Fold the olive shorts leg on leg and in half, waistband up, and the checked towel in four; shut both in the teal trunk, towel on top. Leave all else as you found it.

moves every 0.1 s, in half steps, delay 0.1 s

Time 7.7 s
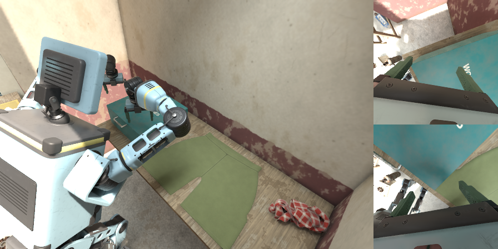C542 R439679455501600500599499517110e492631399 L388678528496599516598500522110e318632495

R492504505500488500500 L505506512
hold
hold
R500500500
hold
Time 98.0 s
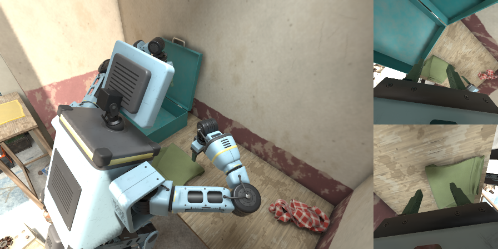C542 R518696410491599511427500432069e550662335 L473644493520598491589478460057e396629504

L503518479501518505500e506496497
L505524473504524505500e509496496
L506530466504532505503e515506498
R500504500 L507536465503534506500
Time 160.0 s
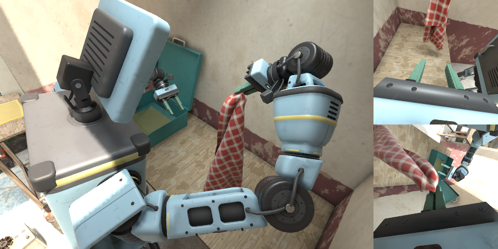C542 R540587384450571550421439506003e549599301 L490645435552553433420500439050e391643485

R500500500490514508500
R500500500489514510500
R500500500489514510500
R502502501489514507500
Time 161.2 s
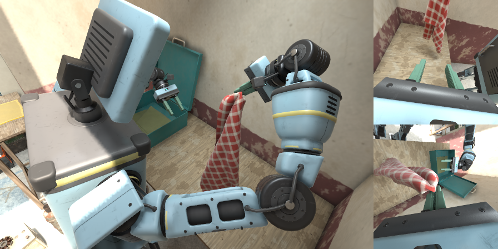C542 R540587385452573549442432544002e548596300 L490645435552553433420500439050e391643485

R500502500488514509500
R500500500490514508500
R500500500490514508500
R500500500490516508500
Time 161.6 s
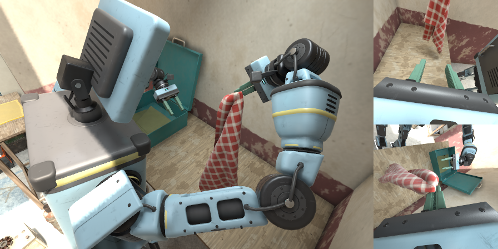C542 R540588385453574548450433554002e548594300 L490645435552553433420500439050e391643485

R501500503490516508500
R501502503489514510500
R500502500489514510500
R500500500489514507500
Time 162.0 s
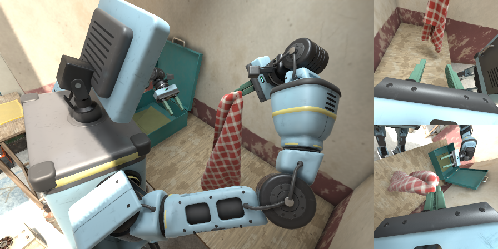C542 R540588385453575547463435566002e548593300 L490645435552553433420500439050e391643485

R500500500489514507500
R500502500490514508500
R500502500490516508500
R502500501490516508500
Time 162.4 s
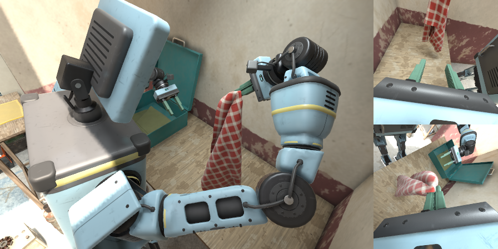C542 R540588385454576547474438574002e547592300 L490645435552553433420500439050e391643485

R501500503490514508500
R499502502490514508500
R500500500490514508500
R500500500490514508500
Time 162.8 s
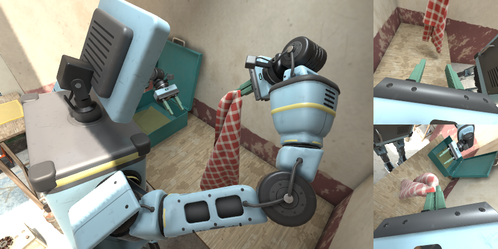C542 R540589386455576546487443581002e547591300 L490645435552553433420500439050e391643485

R500500500490516508500
R500502500487520511500
R500502500483526513500
R501502503482528515500
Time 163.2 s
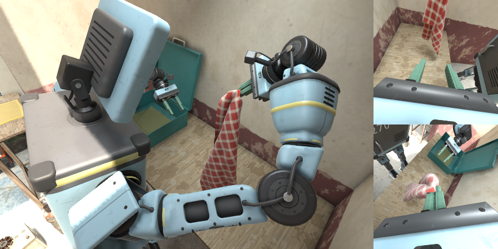C542 R540589386455577546500449586002e546590300 L490645435552553433420500439050e391643485

R501502503483528513500
R502500501483526513500
R500500500483526513500
R500502500485526514500
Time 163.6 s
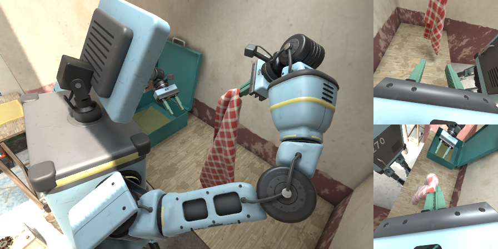C542 R541589386457579544525464590002e546588300 L490645435552553433420500439050e391643485

R499502502486526512500
R502502501486524512500
R501500503487522511500
R501502503487522511500
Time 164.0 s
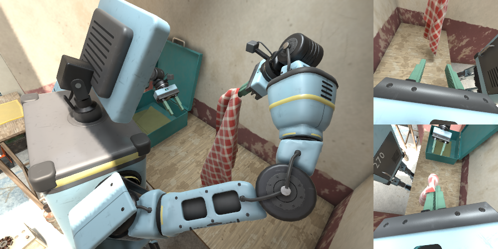C542 R541590386458580543545477586002e545587300 L490645435552553433420500439050e391643485

R500502500487522511500e493486496
R500500500488522509500
R500500500489520507500
R500504500489518510500
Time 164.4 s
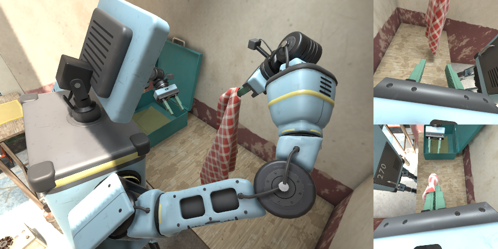C542 R541590386459581542560489579002e544584299 L490645435552553433420500439050e391643485

R502500501490516508500
R502500501491516507500
R499500502491514507500
R498500499495508504500
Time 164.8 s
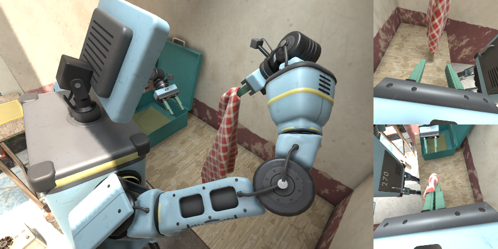C542 R541590387460582541570498572002e543583299 L490645435552553433420500439050e391643485

R500500500
hold
hold
hold
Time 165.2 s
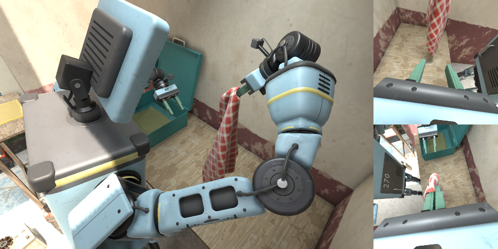C542 R541590387460582541571500570002e543583300 L490645435552553433420500439050e391643485

hold
hold
hold
hold
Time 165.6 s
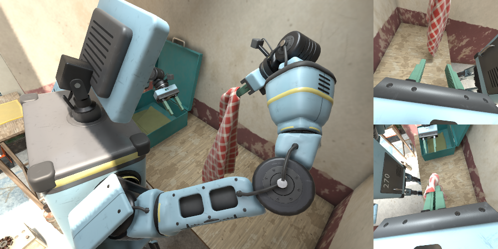C542 R541590387460582541571500570002e543583300 L490645435552553433420500439050e391643485

hold
hold
hold
hold
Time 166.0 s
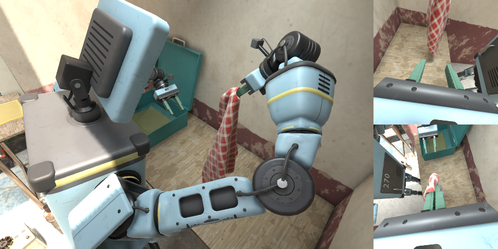C542 R541590387460582541571500570002e543583300 L490645435552553433420500439050e391643485

hold
hold
hold
hold
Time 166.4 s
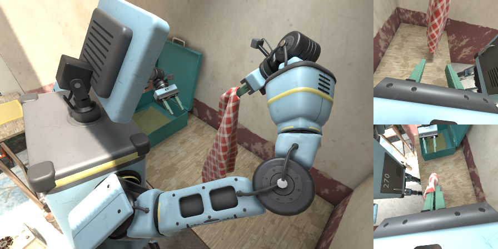C542 R541590387460582541571500570002e543583300 L490645435552553433420500439050e391643485

hold
hold
hold
hold
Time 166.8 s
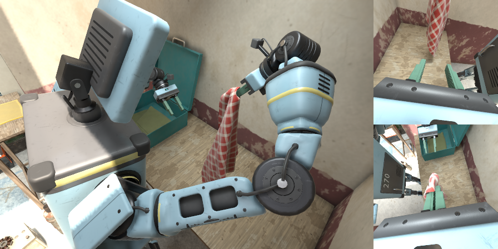C542 R541590387460582541571500570002e543583300 L490645435552553433420500439050e391643485

hold
hold
hold
hold
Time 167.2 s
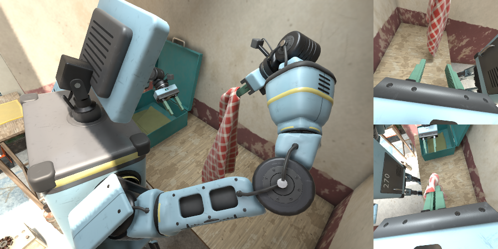C542 R541590387460582541571500570002e543583300 L490645435552553433420500439050e391643485

hold
R501500498504492498500
R501500498507484492500
R503500499511480490500
R502500501511478490500
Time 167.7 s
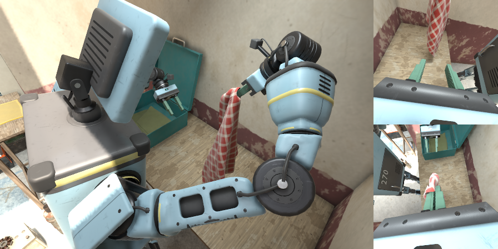C542 R541590386460582541567496574002e543583300 L490645435552553433420500439050e391643485

R503500499511476490500
R500498500511476490500
R503500499512478488500
R503500499512476488500
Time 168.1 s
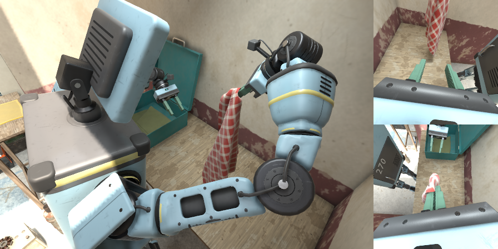C542 R541590386458581541550483585002e544584301 L490645435552553433420500439050e391643485

R503500499512476488500
R503500499513476489500
R503498499513476489500
R503498499512474488500
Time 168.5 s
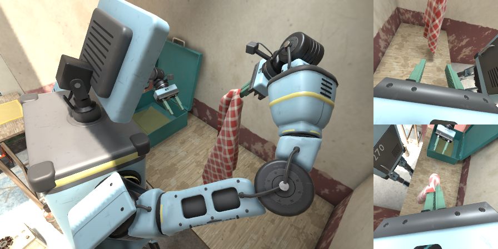C542 R542590386458581541532471590002e545586301 L490645435552553433420500439050e391643485

R500500500512474488500
R500500500514474488500
R503500499514474488500
R504500498513474489500
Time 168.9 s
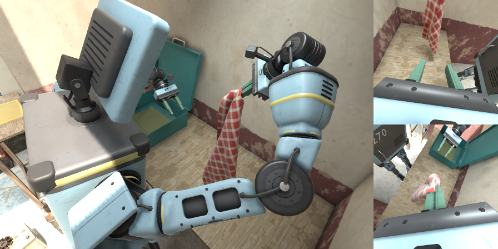C542 R542590386457581541511460591002e545587302 L490645435552553433420500439050e391643485

R503500499514472488500
R502500501514472488500
R500498500514472488500
R503500499514472488500
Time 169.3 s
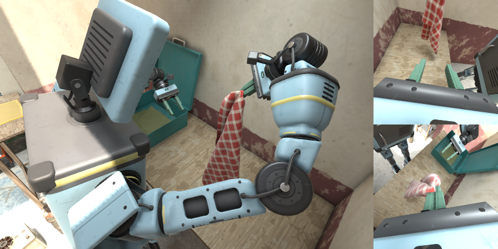C542 R543590386456580540488450586002e546589304 L490645435552553433420500439050e391643485

R504500498514474488500
R503500499514474488500
R503500499515472486500
R503500499515470486500
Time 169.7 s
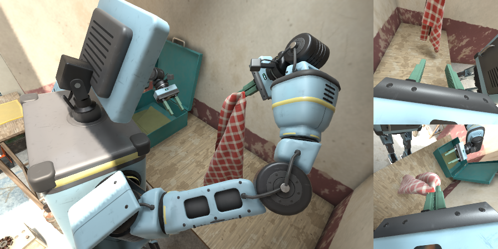C542 R543590386455580540466443575002e546591305 L490645435552553433420500439050e391643485

R503500499515470486500
R503500499515472486500
R501498498517472487500
R501498498516472489500
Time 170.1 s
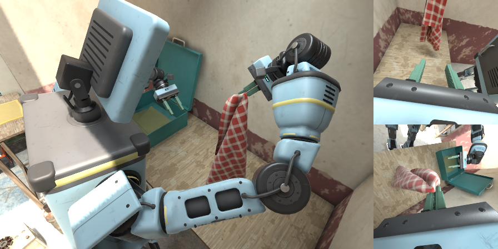C542 R544590386455580540447440560002e547592306 L490645435552553433420500439050e391643485

R503500499516470489500
R504500500515470486500
R503500499515472486500 L503502499
R501498498517472487500
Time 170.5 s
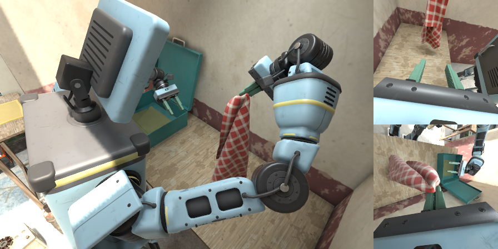C542 R545590385453579539429440536002e547593307 L490645435552553433421500439050e391643485

R503500499517470487500 L501504498
R503500499517470487500 L501506498
R503500499517470487500 L504508498
R503500499517470487500 L504506498
